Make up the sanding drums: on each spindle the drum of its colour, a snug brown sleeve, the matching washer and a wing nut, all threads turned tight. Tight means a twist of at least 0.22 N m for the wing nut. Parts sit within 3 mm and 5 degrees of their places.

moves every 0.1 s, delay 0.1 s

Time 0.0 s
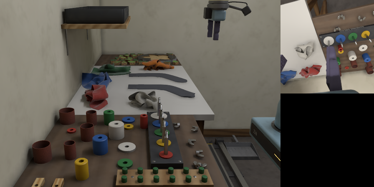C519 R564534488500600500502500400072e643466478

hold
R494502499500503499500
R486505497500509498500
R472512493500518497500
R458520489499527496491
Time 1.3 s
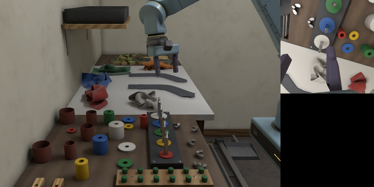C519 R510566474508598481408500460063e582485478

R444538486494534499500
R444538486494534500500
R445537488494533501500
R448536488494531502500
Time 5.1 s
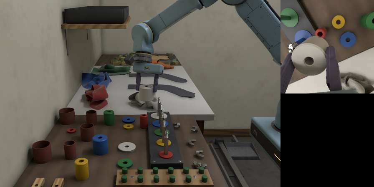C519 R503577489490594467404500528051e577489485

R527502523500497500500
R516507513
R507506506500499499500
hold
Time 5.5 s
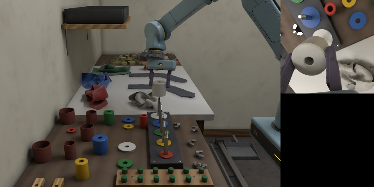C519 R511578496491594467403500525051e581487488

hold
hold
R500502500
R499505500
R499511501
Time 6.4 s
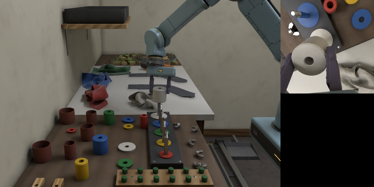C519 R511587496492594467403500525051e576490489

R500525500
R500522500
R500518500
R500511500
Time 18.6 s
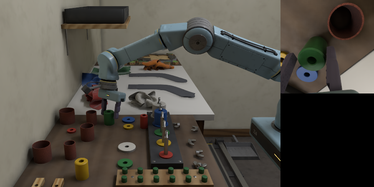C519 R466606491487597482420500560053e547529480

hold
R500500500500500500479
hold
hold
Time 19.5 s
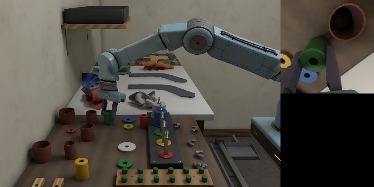C519 R466606491487597482420500560038e548528480

R515476491500498500500
R524469485500496500500
R533465479500495500500
R540465474500494500500
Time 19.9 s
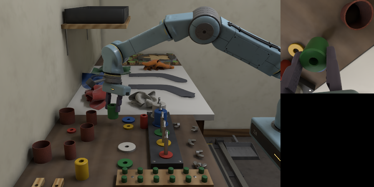C519 R474594486487597481418500557038e556512475

R544468473500493499500
R546470472500493499500
R547474470500492499500
R547479470500492499500
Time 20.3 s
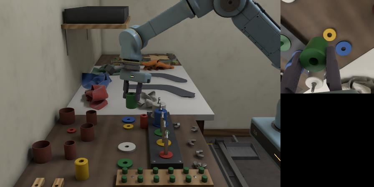C519 R493581474488597480412499548038e573493468

R544490472500493499500
R539499476500494499500
R527506483500496499500
R515509490500497500500
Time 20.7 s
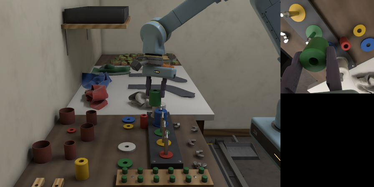C519 R511577463491597479408500539038e585484464

R506507496
R502502499
hold
hold
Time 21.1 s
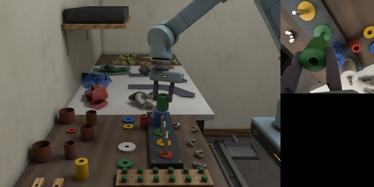C519 R513579461491597479407500537038e586484464

R500502500
R500505499
R500511499
R499517499
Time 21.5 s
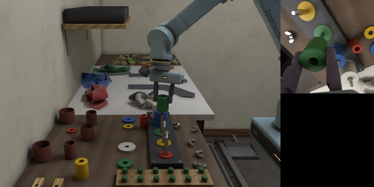C519 R514582461491597479407500537038e584485464

R499522500
R500524500
R500525500
R500525500
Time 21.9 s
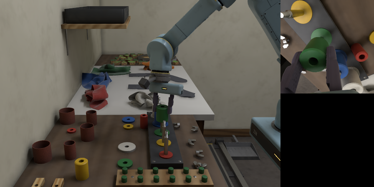C519 R513592461491597479407500537038e579488464

R500521500
R500517500
R500511500
R499506500
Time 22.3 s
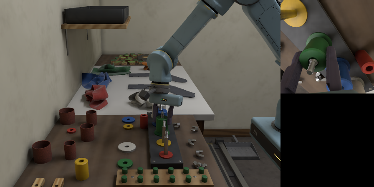C519 R513600461491597479407500537038e576491464

hold
hold
R500500500
hold
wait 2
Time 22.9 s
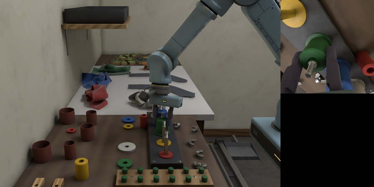C519 R513600461491597479407500537038e575492464

R500501500500500500510
R499501500500500500509
hold
hold
R500499500
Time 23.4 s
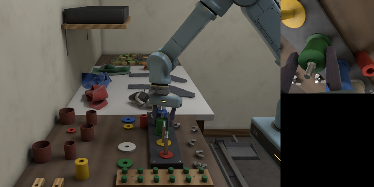C519 R513600461491597479407500537047e575492464

R499496500
R499489500
R498479500
R495471496499501500500
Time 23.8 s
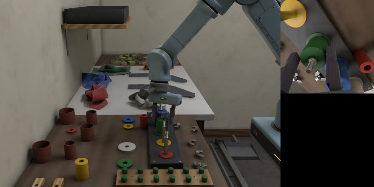C519 R513597461492597479407500537047e576491464

R487469488498503501500
R477474478496505502500
R466484467495507503500
R458494459493508503497
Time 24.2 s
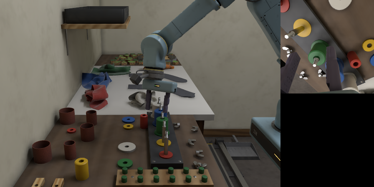C519 R505585454488596475409500542047e579489462

R454500455492509504497
R454503456492509505497
R453505455492509505500
R452508455493509506500
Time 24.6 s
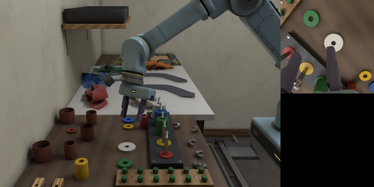C519 R483585432478591466417501556044e568502453

R453510456493510506500
R455512457493509506500
R458516460494508506500
R465517468495507505500
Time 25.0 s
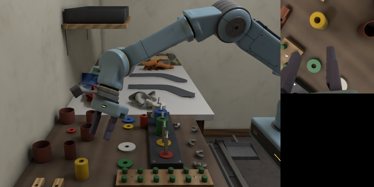C519 R464590413466586461425500566044e558520444

R476516478496505504500
R486512488498503503500
R494505496
R498502499
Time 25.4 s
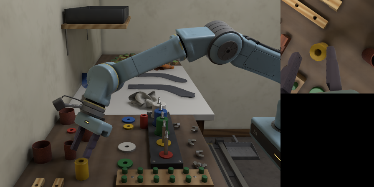C519 R457595407461583460428500570044e554530441

hold
hold
R500503501
R500506501
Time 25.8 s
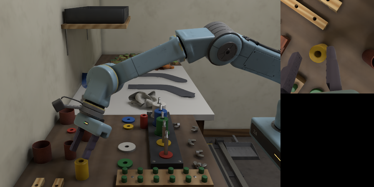C519 R457596407461583460428500570044e554530441

R500512501
R501517500
R502518499
R502514498
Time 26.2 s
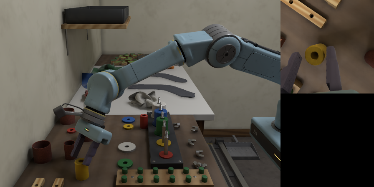C519 R457602407461583460428500570044e553532441

R502509498
R501504498
hold
R500500500
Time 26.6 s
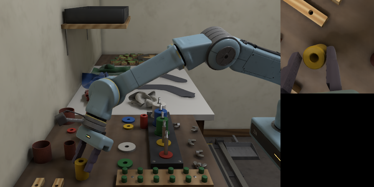C519 R458604406461583460428500570044e553533441

R500500501500500500482
hold
hold
hold
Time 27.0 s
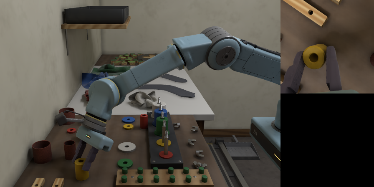C519 R458604406461583460428500570033e553533441

hold
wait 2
R500500500500500500490
hold
hold
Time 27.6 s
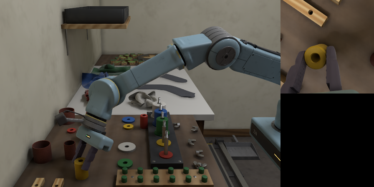C519 R458604406461583460428500570032e553533441

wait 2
R503492501500499500500
R508483504500496500500
R518471510500490500500
R529464516500485500500
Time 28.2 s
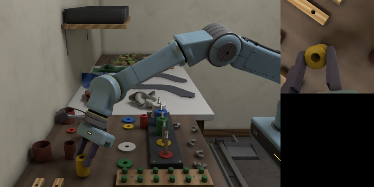C519 R461600408463583459425500567032e555525444

R539462522500480500500
R546466526500475499500
R551472529500473499500
R553476530500472499500
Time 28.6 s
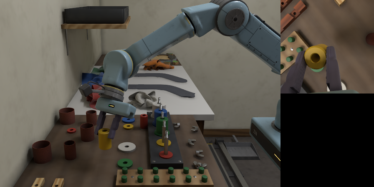C519 R478584418477583449408499540032e564505457

R556481532500470499500
R555486533500471499500
R554493531500472499500
R548499528500474499500
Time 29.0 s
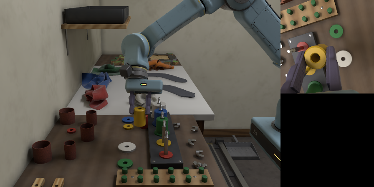C519 R498577430497583444400499503032e571495468

R535504521500480499500
R521506513500488499500
R510505506
hold
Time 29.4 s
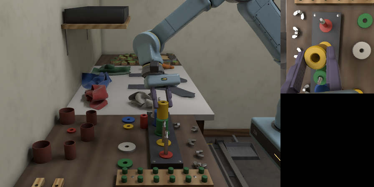C519 R514578440515583446404500474032e575490475

R500500500
hold
hold
R500502500
R500505500
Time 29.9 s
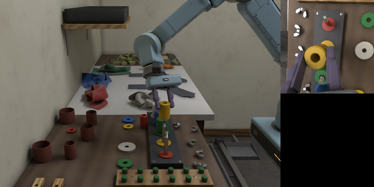C519 R515578440515583446404500474032e575491475

R500512500
R500518499
R500522499
R501524500
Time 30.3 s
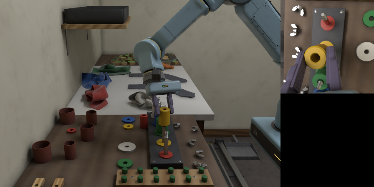C519 R515584439515583446404500473032e573492475

R500525500
R500524500
R500521500
R500517500
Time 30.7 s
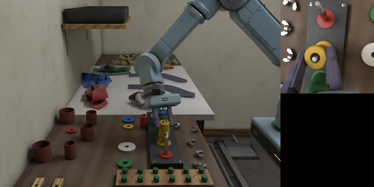C519 R515595440515583446404500474032e568497475

R500511500
R500505499
R500502499
hold
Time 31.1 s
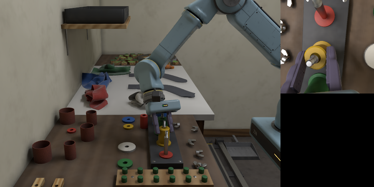C519 R515599440515583446404500474032e566499475

hold
R500500500
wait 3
R500500500500500500510
R499501499500500500509
hold
hold
R500499500
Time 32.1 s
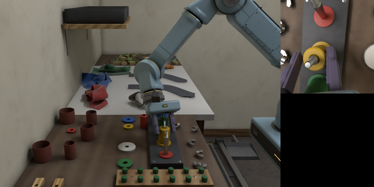C519 R515599439515583446404500474041e566500475

R499496500
R499489500500499500500
R498477501501499500500
R497465505501498500500
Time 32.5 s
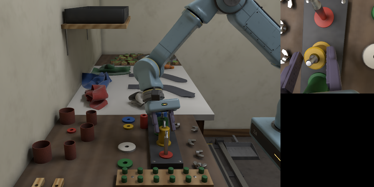C519 R514597439515583446404500473041e567499475

R496455512502495501500
R493453521504492501497
R489457531506487502500
R485470540507483503500
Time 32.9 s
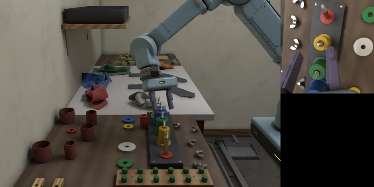C519 R512579445518585450406500466041e573492476

R482487547508481504500
R482506549508480505500
R483526544507482505500
R486541535505485504500
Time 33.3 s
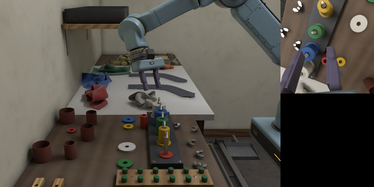C519 R505572464524591466419500442038e570496481

R490549524504490503500
R495545514502494502500
R498534506501497501500
R499521503
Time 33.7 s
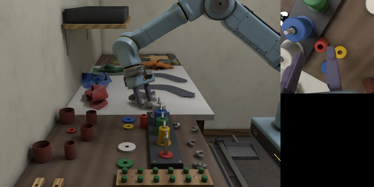C519 R501590475525594475429500429038e562505485

R500509501
hold
hold
hold
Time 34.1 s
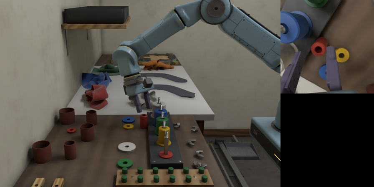C519 R500596476524594476430500429038e560508486

R500502499
R500506499
R500513500
R501518501
R502518501
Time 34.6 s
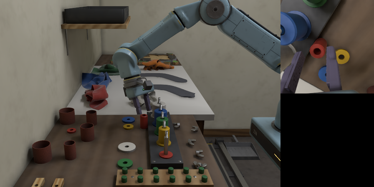C519 R500598476524594476430500429038e559509486

R502514502
R501509502
R501505501
hold
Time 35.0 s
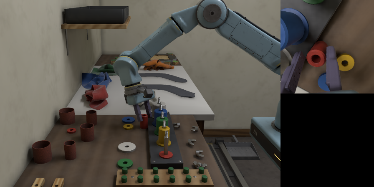C519 R501605476524594476430500429038e557512486

hold
R500500500500500500482
hold
hold
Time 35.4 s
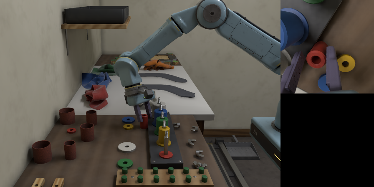C519 R501605476524594476430500429032e557511486

hold
hold
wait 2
R500500500500500500490
hold
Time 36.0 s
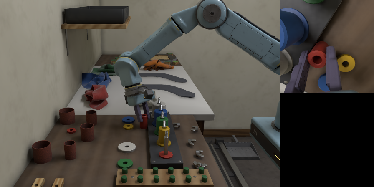C519 R501605476524594476430500429027e557511486

hold
hold
hold
R500493500
R500484500
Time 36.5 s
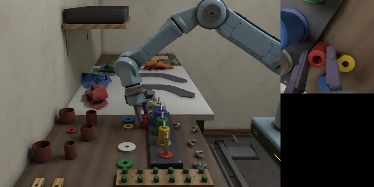C519 R501605476524594476430500429027e557511486

R501471496500501500500
R503460490500503500500
R506455477500506500500
R510457464500510500500
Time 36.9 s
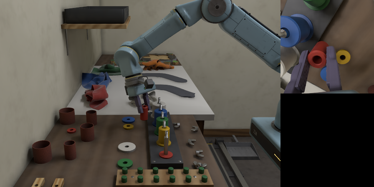C519 R502593474524594475428500430027e561505485

R513465451500513500500
R514473443500515500500
R515483440500517500500
R516490438500517500500
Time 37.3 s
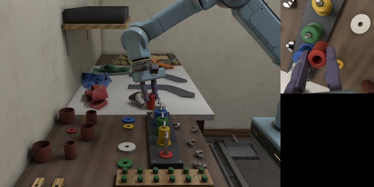C519 R508577451518594471415500447027e574492471

R515498440500516500500
R513505446500515500500
R510509462499511500500
R506509477499507500500
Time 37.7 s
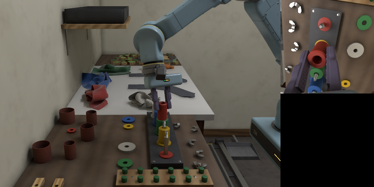C519 R514576429511594468406500467027e579489462

R502506490
R501502497
hold
hold
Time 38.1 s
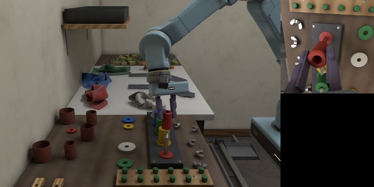C519 R516579422509594467404500473027e579489459

R500502500
R500506500
R500512500
R500517500
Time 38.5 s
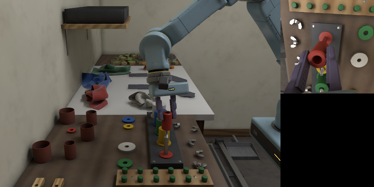C519 R516580422509594467404500473027e579490459

R500522500
R500525500
R500526500
R500525500
